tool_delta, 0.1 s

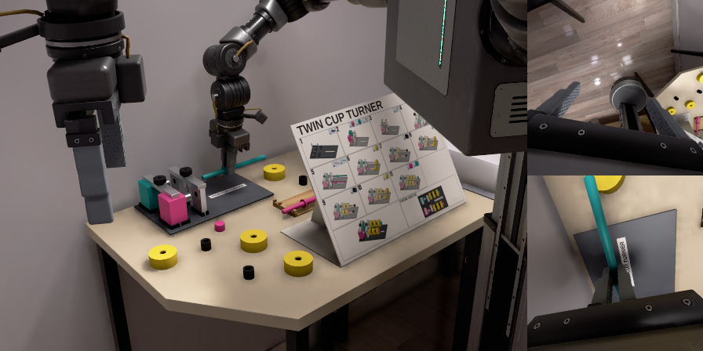R -113 603 1359, -10 99 13, 60 16 -78, 11. L -155 229 498, 0 100 0, -12 0 99, 110. Camera 668, -2 42 91, 100 4 0

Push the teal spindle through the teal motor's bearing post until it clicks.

R473467504505500500489 L500500500
